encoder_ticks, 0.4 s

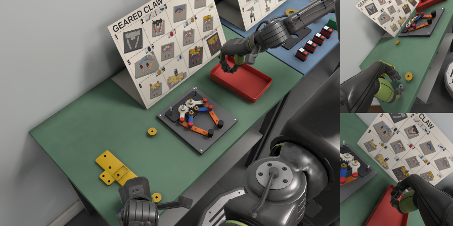R joints 85 59 -108 129 35 -61 77, 420 -187 77, 0 0 -100, 98 18 0, 6, tips 15 35 124, 24 55 125, 6 57 125, -10 42 56, -22 42 51. L joints 72 101 -110 134 52 -25 19, 286 319 40, -1 -1 -100, -87 50 1, 24, tips 15 -27 124, 24 -66 126, 6 -67 125, -10 -40 66, -22 -39 60. Torso joints 381. Base. Camera 16 492 915, 40 -40 -82, -70 -71 0
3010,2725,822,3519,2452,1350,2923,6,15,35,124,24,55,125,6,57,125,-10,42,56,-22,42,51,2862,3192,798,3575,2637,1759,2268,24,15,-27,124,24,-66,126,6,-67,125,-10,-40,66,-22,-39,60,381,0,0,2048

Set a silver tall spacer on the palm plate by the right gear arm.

3010,2509,853,3450,2472,1245,3024,0,16,49,120,21,47,122,6,50,122,-10,41,57,-22,42,50,2862,3193,799,3576,2639,1759,2266,24,15,-27,124,24,-66,126,6,-67,125,-10,-40,66,-21,-39,60,380,0,0,2048
